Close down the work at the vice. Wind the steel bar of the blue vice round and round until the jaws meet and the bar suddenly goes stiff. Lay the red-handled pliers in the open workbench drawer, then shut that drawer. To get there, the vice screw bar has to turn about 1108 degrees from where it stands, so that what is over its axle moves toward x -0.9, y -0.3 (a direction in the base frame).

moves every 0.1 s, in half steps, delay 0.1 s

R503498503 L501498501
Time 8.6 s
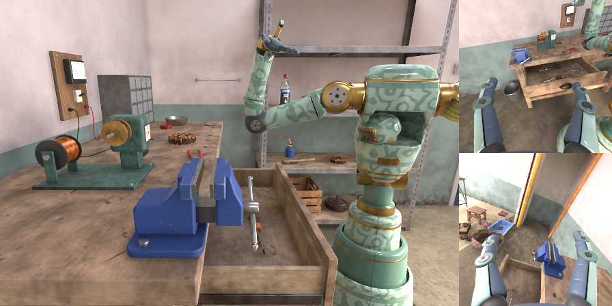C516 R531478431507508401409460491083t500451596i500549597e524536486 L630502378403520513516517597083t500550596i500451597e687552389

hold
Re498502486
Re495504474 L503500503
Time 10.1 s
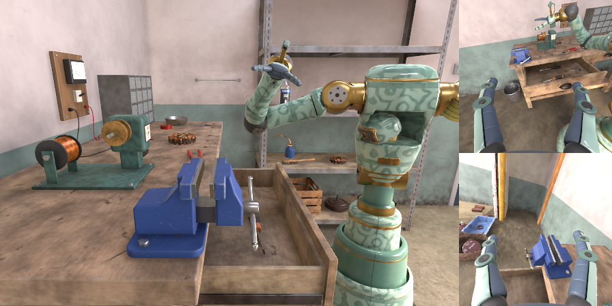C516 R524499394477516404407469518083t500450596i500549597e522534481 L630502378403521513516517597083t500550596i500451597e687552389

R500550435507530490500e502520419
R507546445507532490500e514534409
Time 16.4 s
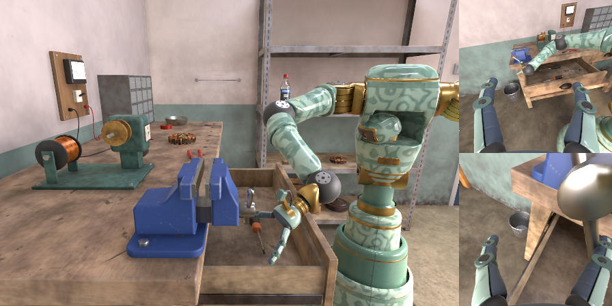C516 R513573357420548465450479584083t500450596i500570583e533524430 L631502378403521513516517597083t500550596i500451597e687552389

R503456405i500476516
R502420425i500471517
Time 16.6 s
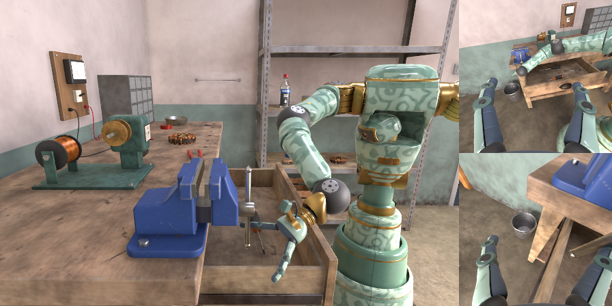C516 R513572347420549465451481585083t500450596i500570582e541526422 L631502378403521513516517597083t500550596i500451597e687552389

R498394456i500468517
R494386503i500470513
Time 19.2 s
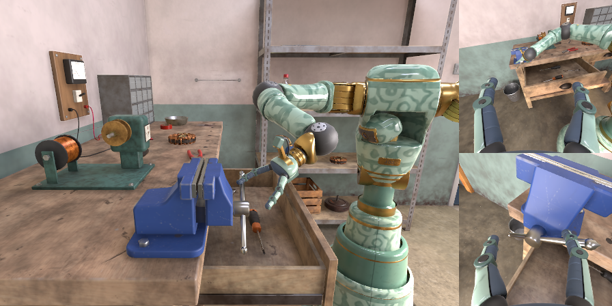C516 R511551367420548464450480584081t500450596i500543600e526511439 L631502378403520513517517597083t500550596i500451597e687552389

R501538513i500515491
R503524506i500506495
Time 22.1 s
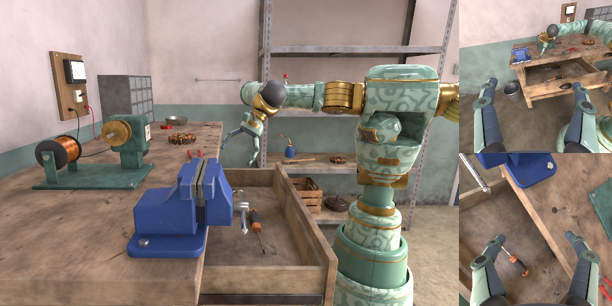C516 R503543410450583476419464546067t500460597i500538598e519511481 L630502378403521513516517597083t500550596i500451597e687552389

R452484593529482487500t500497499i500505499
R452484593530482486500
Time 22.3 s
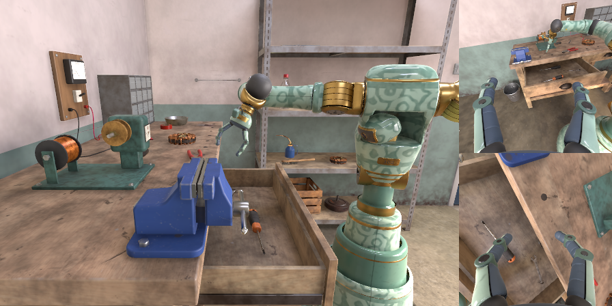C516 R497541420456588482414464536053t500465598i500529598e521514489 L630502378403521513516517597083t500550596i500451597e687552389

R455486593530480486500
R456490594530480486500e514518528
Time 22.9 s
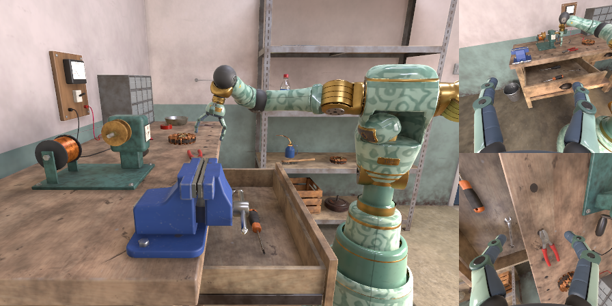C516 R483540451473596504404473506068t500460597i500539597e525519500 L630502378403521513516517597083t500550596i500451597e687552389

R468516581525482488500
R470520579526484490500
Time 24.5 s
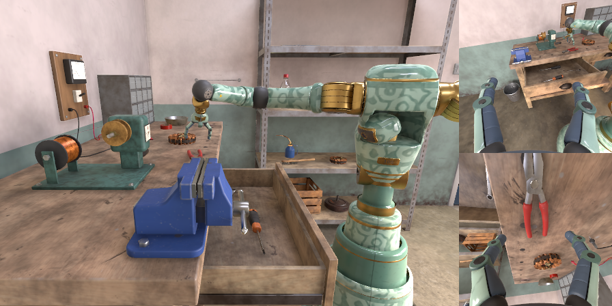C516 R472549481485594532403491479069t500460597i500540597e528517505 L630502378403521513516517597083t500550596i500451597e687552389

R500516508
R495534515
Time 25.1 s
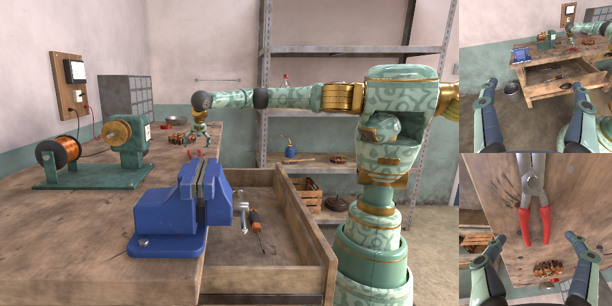C516 R470558484485594532403491479069t500460597i500540597e529517506 L630502378403521513516517597083t500550596i500451597e687552389

R500530508t500510501i500486501
R500526506t500503500i500497500
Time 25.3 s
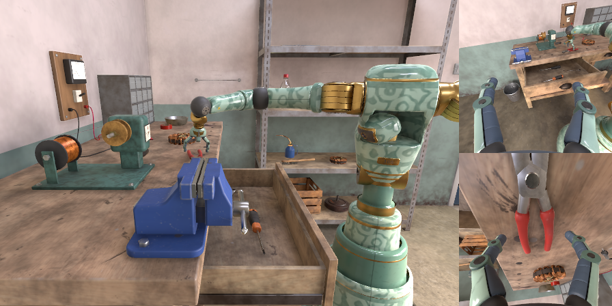C516 R469563485485594532403491479068t500460597i500539597e529517506 L630502378403521513516517597083t500550596i500451597e687552389

R501514504t500512500i500482499
Rt500497499i500505499
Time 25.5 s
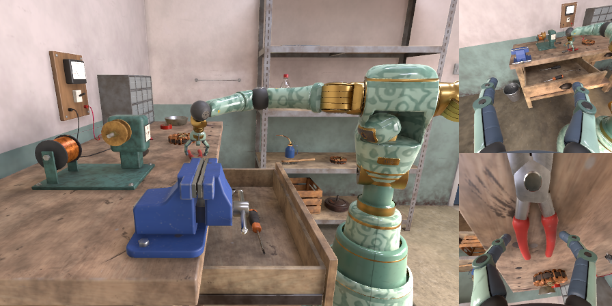C516 R469566486485594532403491479055t500466597i500532598e529517506 L630502378403521513516517597083t500550596i500451597e687552389

hold
Rt500500499i500502499
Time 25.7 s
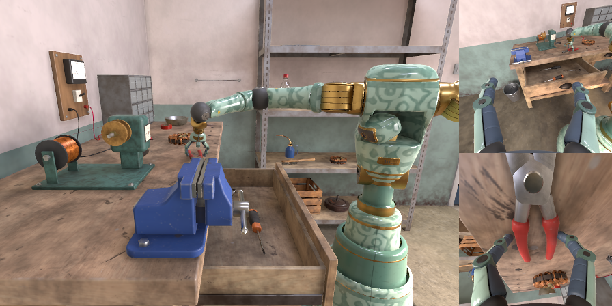C516 R469566486485594532403491479051t500468597i500530597e529517506 L630502378403521513516517597083t500550596i500451597e687552389

Rt500511500i500501500
Rt500513500i500501500
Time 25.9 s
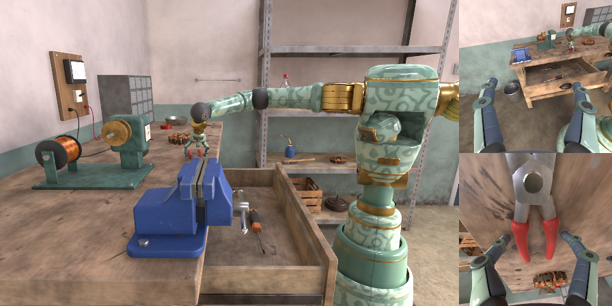C516 R469567486485594532403491479058t500465596i500534597e529517506 L630502378403521513516517597083t500550596i500451597e687552389

Rt500510500
Rt500499500i500494500
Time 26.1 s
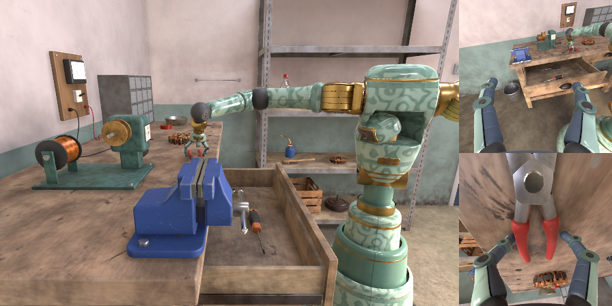C516 R469567486485594532403491479051t500473597i500534597e529517506 L630502378403521513516517597083t500550596i500451597e687552389

Rt500509498i500476497
Rt500522493i500460487
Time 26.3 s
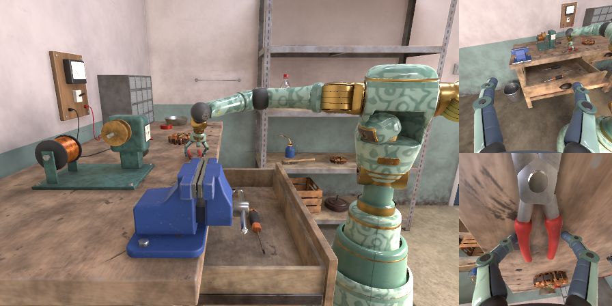C516 R469567486485594532403491479048t500474597i500534597e529517506 L630502378403521513516517597083t500550596i500451597e687552389

Rt500531486i500453476
R504494502
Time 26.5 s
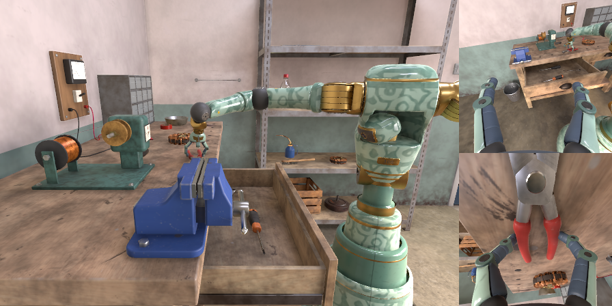C516 R469567486485594532403491479044t500475596i500530597e529517506 L630502378403521513516517597083t500550596i500451597e687552389

R504482502t500534482i500453472
R506466500
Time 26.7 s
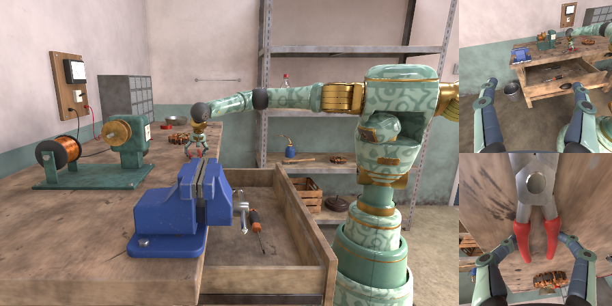C516 R469566486485594532403491479043t500476596i500529597e529517506 L630502378403521513516517597083t500550596i500451597e687552389

R510456499t500533483e504504504
R517450498t500532484
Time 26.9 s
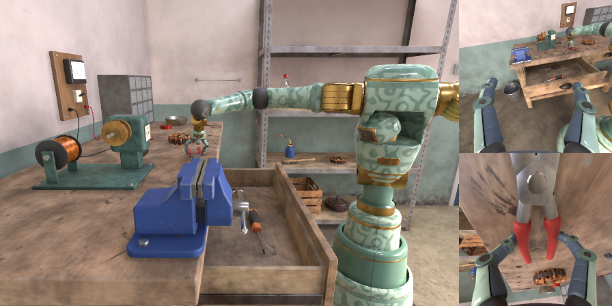C516 R469563486485594532403491479042t500476596i500530597e529517506 L630502378403521513516517597083t500550596i500451597e687552389

R524452497
R524458497
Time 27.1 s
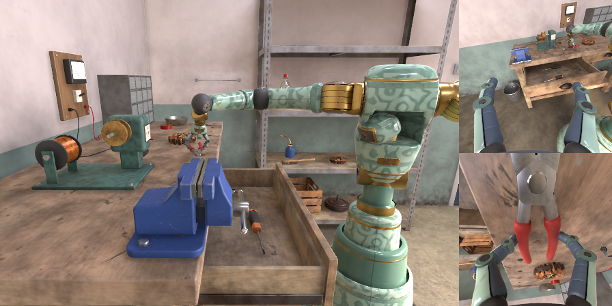C516 R470558486485594532403491479042t500476596i500529597e530517508 L630502378403521513516517597083t500550596i500451597e687552389

R517474498
hold
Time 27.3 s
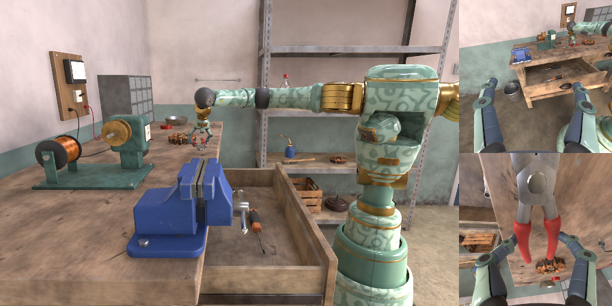C516 R473554485485594532403491479042t500476596i500529597e531517509 L630502378403521513516517597083t500550596i500451597e687552389

hold
hold
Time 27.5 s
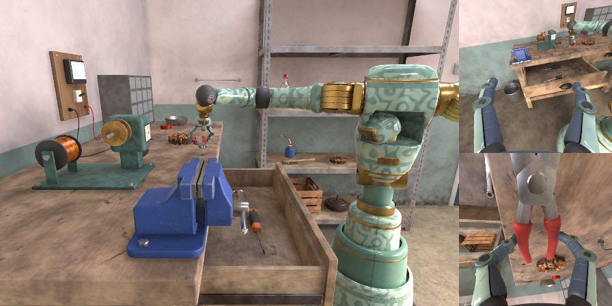C516 R474553485485594532403491479042t500476596i500529597e531517509 L630502378403521513516517597083t500550596i500451597e687552389

hold
R524496497500498500500
R549496491e517492525 Le500502500
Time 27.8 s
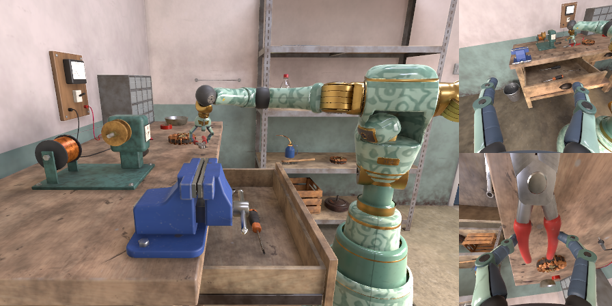C516 R474553485485594532403491479042t500476596i500529597e531517509 L630502378403521513516517597083t500550596i500451597e687552389

R571496486499496501500e525478534 Le500502500
R588498484e531470537
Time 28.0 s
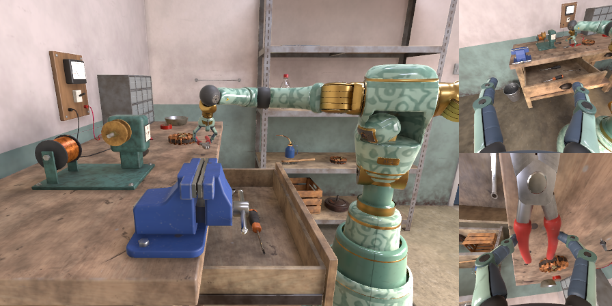C516 R479553484484594532403491478042t500476596i500529597e533516512 L630502378403521513516517597083t500550596i500451597e687552389

R600500482500496500500e532470535
R604502480500496500500e530474530
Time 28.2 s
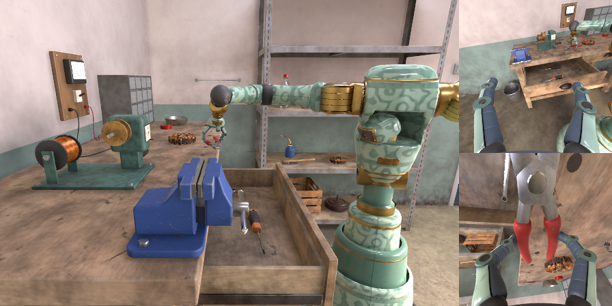C516 R488553482483594531403491476042t500476596i500529597e537513517 L630502378403521513516517597083t500550596i500451597e687552389

R604510480500496497500
R603518479500496494500e516484515
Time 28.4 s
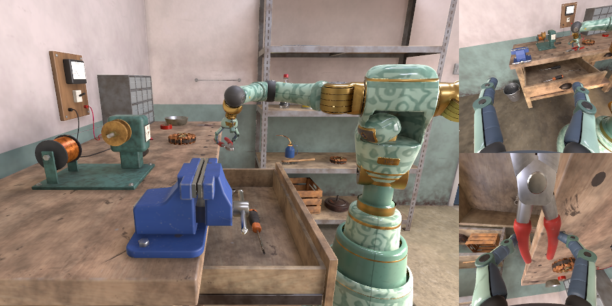C516 R499553480483594531404491475042t500476596i500529597e540510520 L630502378403521513516517597083t500550596i500451597e687552389

R599532480502500487500e503478500
R590546483505502479500e486490485
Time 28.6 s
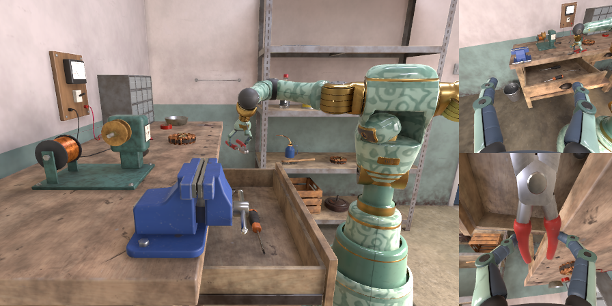C516 R510556477484594531404493473042t500476596i500529597e542508522 L630502378403521513516517597083t500550596i500451597e687552389

R571566486507502478500e475506479
R553582490505502485500e467510467
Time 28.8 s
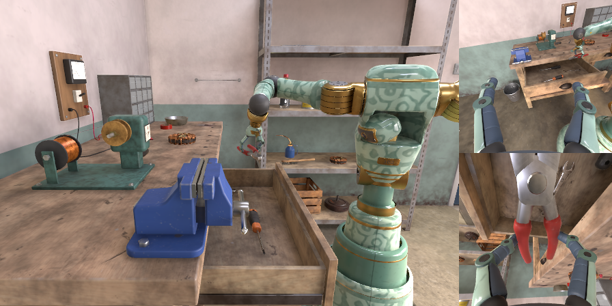C516 R521561475492594533403501474042t500476596i500529597e541507520 L630502378403521513516517597083t500550596i500451597e687552389

R531594496501496499500e469512469
R514600501497490514500e470516468
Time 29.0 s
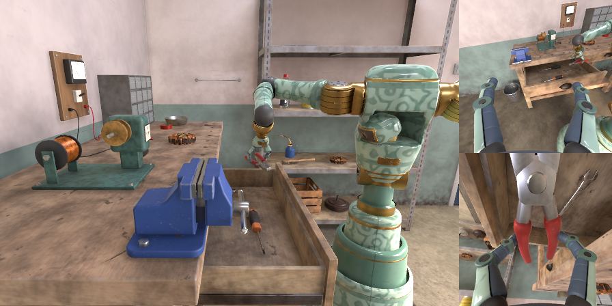C516 R527570474498594535404507475042t500476596i500529597e538508517 L630502378403521513516517597083t500550596i500451597e687552389

R504596502493488520500
R501588501492488518500
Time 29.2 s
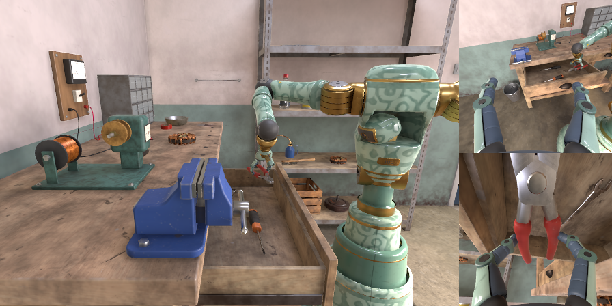C516 R528582474492594534404503471042t500476596i500530597e534510514 L630502378403521513516517597083t500550596i500451597e687552389

R501572501494492514500
R503554500497496508500
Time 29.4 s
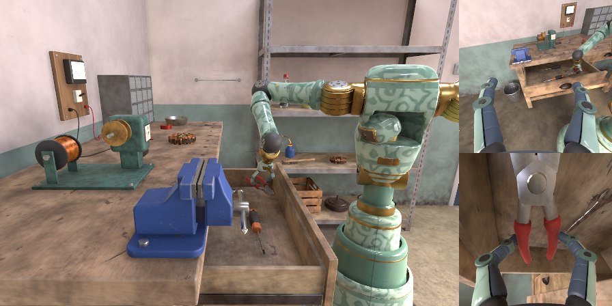C516 R528592474484594531406495467042t500476596i500529597e531511509 L630502378403521513516517597083t500550596i500451597e687552389

R503542500
R501534501
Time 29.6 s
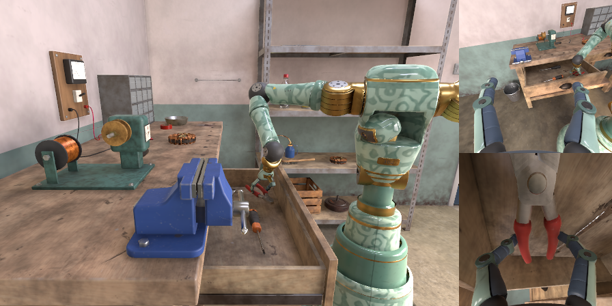C516 R528599474481594529407492465042t500476596i500529597e528513505 L630502378403521513516517597083t500550596i500451597e687552389

R501526501
R501522501t500526490i500460483
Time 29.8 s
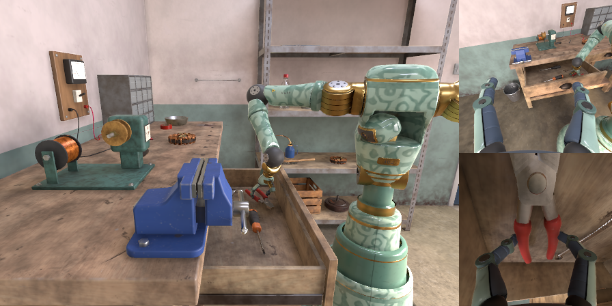C516 R528603474481594529407492465042t500476596i500529597e526515501 L630502378403521513516517597083t500550596i500451597e687552389

R501512501t500509498i500484498
Rt500499500i500501500
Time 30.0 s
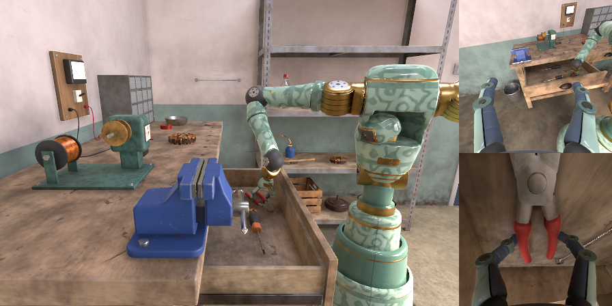C516 R528606474481594529407491465042t500476596i500530597e525516499 L630502378403521513516517597083t500550596i500451597e687552389

Rt500497500i500503500
Rt500496500i500504500
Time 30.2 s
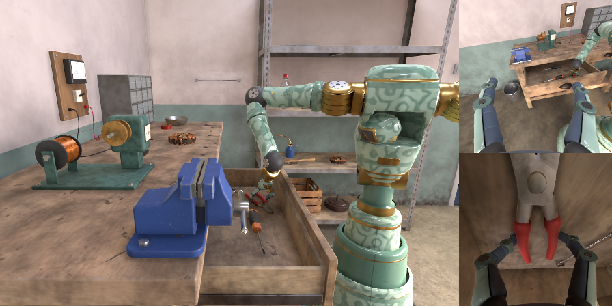C516 R528606474481594529407492465045t500475596i500531597e525516499 L630502378403521513516517597083t500550596i500451597e687552389

Rt500486500i500511500
Rt500488500i500508500
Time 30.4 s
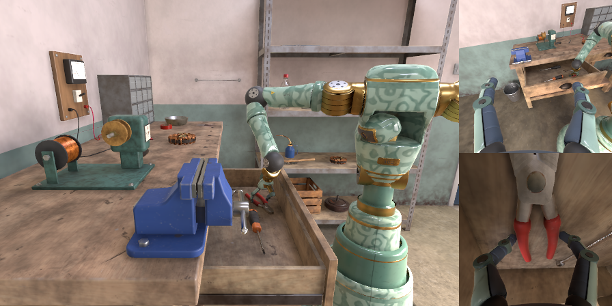C516 R528606474481594529407492465049t500472596i500533597e525516499 L630502378403521513516517597083t500550596i500451597e687552389

Rt500492500i500503500
hold
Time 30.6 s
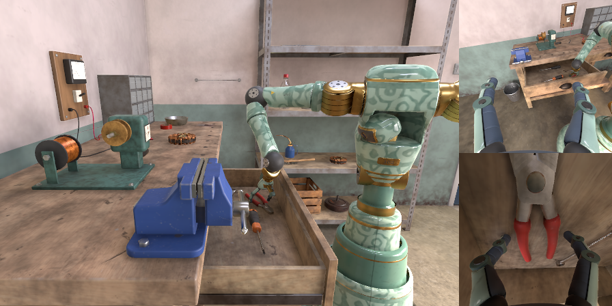C516 R528606474481594529407492465066t500463596i500540597e525516499 L630502378403521513516517597083t500550596i500451597e687552389

hold
Rt500501500
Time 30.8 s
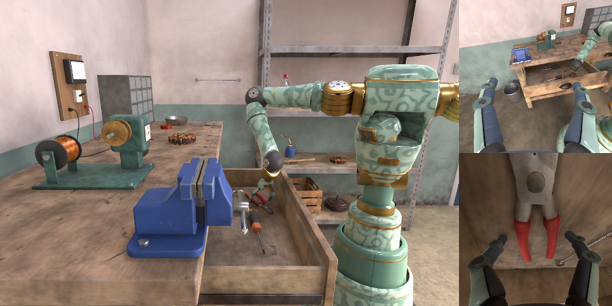C516 R528606474481594529407492465067t500461596i500539597e525516499 L630502378403521513516517597083t500550596i500451597e687552389

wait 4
R501500501
hold
hold
hold
R501480501t500498501i500501500
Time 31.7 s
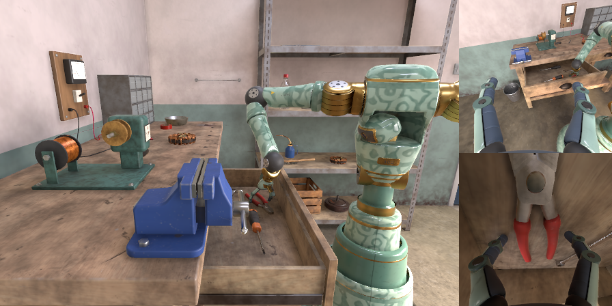C516 R528606474481594529407492465066t500462596i500539597e525516499 L630502378403521513516517597083t500550596i500451597e687552389

R501460501
R501444499499502499500t500499500
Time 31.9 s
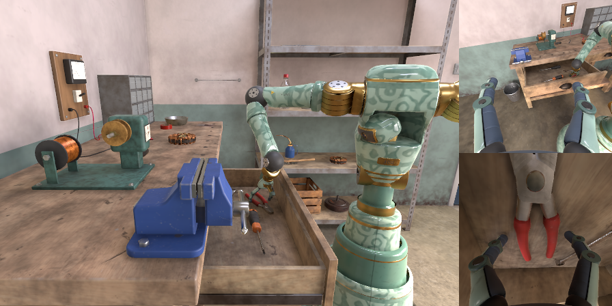C516 R528605474481594530407492465067t500461596i500539597e525516500 L630502378403521513516517597083t500550596i500451597e687552389

R503434497500506494500
R504422496502514487500
